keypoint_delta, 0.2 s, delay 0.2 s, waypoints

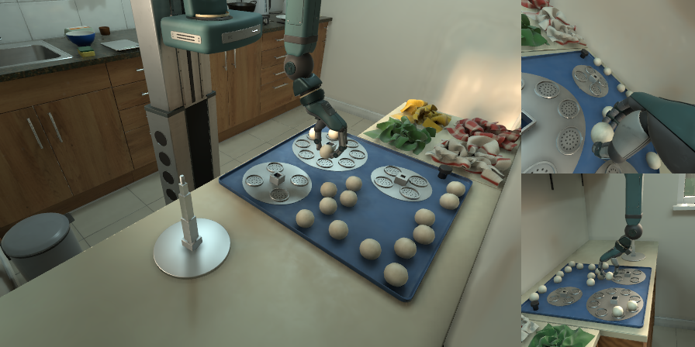R 198 416 697, 0 100 -1, 74 -1 -67, 32, tips 15 22 124, 21 70 125, 4 68 125. Base. Camera 494, 2 59 81, 100 -3 0

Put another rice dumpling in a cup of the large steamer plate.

R464510573506500489488501513t500503499i500499500m500498499 B500500500
